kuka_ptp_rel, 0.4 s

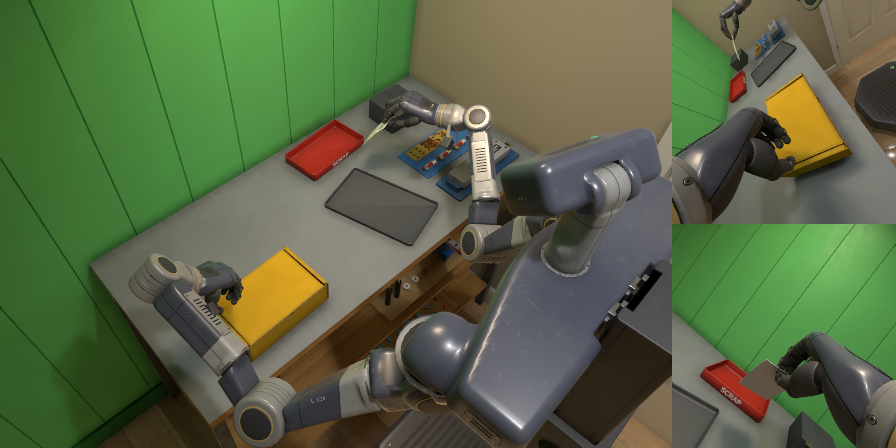R joints 12 38 27 83 51 -70 -57, 645 -325 191, 66 24 -71, 67 24 70, 0, tips 16 42 123, 21 53 125, 4 53 124, -12 48 121, -28 52 109. L joints 44 66 -43 60 81 -107 -76, 535 306 133, 0 2 -100, -10 100 2, 20, tips 14 -30 124, 21 -64 125, 4 -64 125, -13 -65 121, -28 -67 110. Torso joints 552. Base. Camera -74 566 1147, 46 -44 -77, -70 -71 -1

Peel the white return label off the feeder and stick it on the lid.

R: PTP_REL {A1 -5.87, A2 -4.16, A3 -2.88, A4 4.76, A5 4.74, A6 -2.70, A7 0.60}
